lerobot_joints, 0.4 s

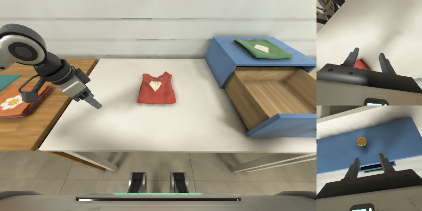R joints 78 139 -91 119 120 -37 -38, 249 -548 932, 72 1 -69, -2 100 -1, 56. L joints 100 71 -97 126 92 -78 9, 375 241 911, 14 -15 -98, 72 70 0, 60. Torso joints 340. Base. Head 0 52. Camera 116 0 1207, 62 0 -78, 0 -100 0
{"right_j1.pos": 78.4, "right_j2.pos": 139.2, "right_j3.pos": -91.4, "right_j4.pos": 118.9, "right_j5.pos": 119.9, "right_j6.pos": -36.8, "right_j7.pos": -37.6, "right_grip.pos": 51, "left_j1.pos": 100.4, "left_j2.pos": 71.2, "left_j3.pos": -97.1, "left_j4.pos": 126.3, "left_j5.pos": 92.5, "left_j6.pos": -78.1, "left_j7.pos": 9.4, "left_grip.pos": 54, "t1.pos": 340.2, "forward.pos": 0.0, "left.pos": 0.0, "turn_left.pos": 0.0, "pan.pos": 0.1, "tilt.pos": 51.6}

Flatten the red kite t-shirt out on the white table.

{"right_j1.pos": 70.1, "right_j2.pos": 138.5, "right_j3.pos": -75.9, "right_j4.pos": 120.2, "right_j5.pos": 121.3, "right_j6.pos": -49.3, "right_j7.pos": -31.1, "right_grip.pos": 51, "left_j1.pos": 100.4, "left_j2.pos": 71.2, "left_j3.pos": -97.1, "left_j4.pos": 126.3, "left_j5.pos": 92.5, "left_j6.pos": -78.1, "left_j7.pos": 9.4, "left_grip.pos": 54, "t1.pos": 340.2, "forward.pos": 0.0, "left.pos": 0.0, "turn_left.pos": 0.0, "pan.pos": 0.1, "tilt.pos": 51.6}
